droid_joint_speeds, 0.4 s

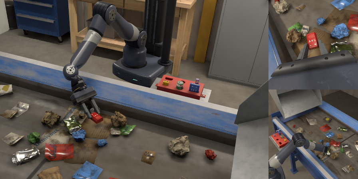R joints 0 58 69 60 59 67, 642 163 60, 16 74 -66, 98 -21 0, 37. Torso joints 505. Camera 1481 904 914, -71 -45 -54, -56 83 5

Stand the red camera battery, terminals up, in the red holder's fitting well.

[0.00, -0.11, -0.01, -0.06, 0.07, 0.12, 1.00, 0.000]
